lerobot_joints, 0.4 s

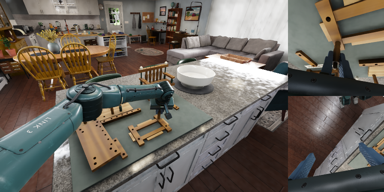R joints 153 64 -114 103 -56 116 -138, 336 -333 407, 0 0 -100, 0 100 0, 110. L joints 87 2 -102 52 71 -67 67, 651 23 75, 42 8 -90, -18 98 0, 16. Torso joints 487. Base. Head 10 33. Camera 116 16 516, 83 15 -54, 17 -98 0
{"right_j1.pos": 152.5, "right_j2.pos": 63.6, "right_j3.pos": -114.0, "right_j4.pos": 103.4, "right_j5.pos": -55.6, "right_j6.pos": 115.5, "right_j7.pos": -138.0, "right_grip.pos": 100, "left_j1.pos": 86.8, "left_j2.pos": 2.0, "left_j3.pos": -101.7, "left_j4.pos": 52.1, "left_j5.pos": 71.1, "left_j6.pos": -67.4, "left_j7.pos": 67.3, "left_grip.pos": 14, "t1.pos": 486.9, "forward.pos": 0.0, "left.pos": 0.0, "turn_left.pos": 0.0, "pan.pos": 10.0, "tilt.pos": 32.6}

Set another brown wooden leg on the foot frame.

{"right_j1.pos": 152.5, "right_j2.pos": 63.5, "right_j3.pos": -114.0, "right_j4.pos": 103.3, "right_j5.pos": -55.6, "right_j6.pos": 115.5, "right_j7.pos": -138.0, "right_grip.pos": 100, "left_j1.pos": 87.1, "left_j2.pos": 2.0, "left_j3.pos": -102.5, "left_j4.pos": 52.3, "left_j5.pos": 71.7, "left_j6.pos": -67.1, "left_j7.pos": 67.6, "left_grip.pos": 28, "t1.pos": 487.0, "forward.pos": 0.0, "left.pos": -0.1, "turn_left.pos": 0.0, "pan.pos": 10.0, "tilt.pos": 32.6}
